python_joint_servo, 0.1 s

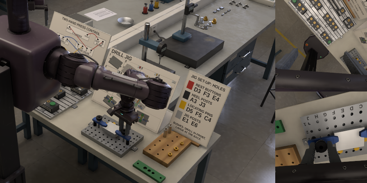R joints 69 68 -97 115 -69 -18 146, 358 -286 90, 0 0 -100, 21 98 0, 28. L joints 166 49 -136 124 -83 46 -172, 367 249 454, 0 0 -100, 64 -77 0, 110. Torso joints 874. Base. Camera -858 -992 1274, 73 39 -57, 52 -85 8
right.servo_j([1.202, 1.191, -1.694, 2.014, -1.198, -0.320, 2.554])
right.gripper.move(0.028)
left.servo_j([2.897, 0.848, -2.376, 2.156, -1.453, 0.796, -3.006])
left.gripper.move(0.110)
torso.move(0.874)
base.move(0.000, 0.000, 0.000)

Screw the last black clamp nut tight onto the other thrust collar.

right.servo_j([1.201, 1.190, -1.695, 2.012, -1.197, -0.319, 2.552])
right.gripper.move(0.043)
